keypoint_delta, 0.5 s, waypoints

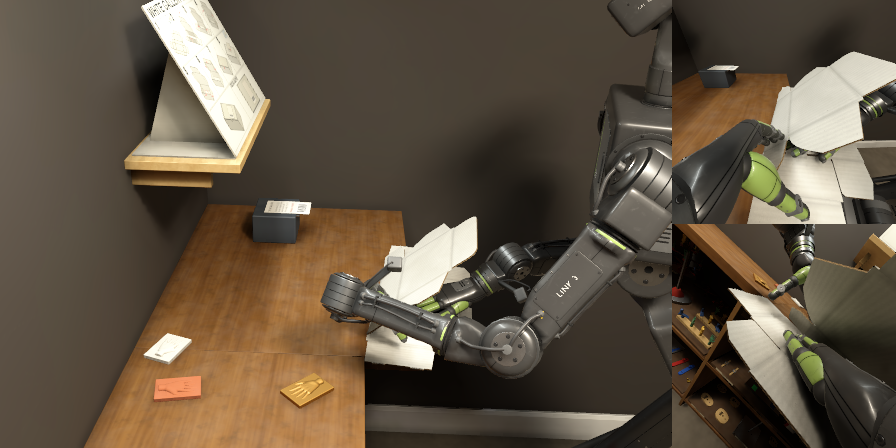R 236 835 1264, -30 95 -7, -93 -31 -21, 29, tips 56 104 74, 27 143 97, 5 154 102, -17 145 98, -40 123 85. L 134 751 1195, 60 78 19, 21 8 -97, 96, tips 15 12 123, 21 -101 126, 4 -105 126, -13 -107 122, -28 -104 102. Base. Camera 1593, 1 42 91, 100 -3 0

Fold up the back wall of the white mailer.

R498502500504500500512505502t500500500i500500500m500493507r500499500l500500500 L475541452586355633480396578t500500500i499507501m500500500 B500500500
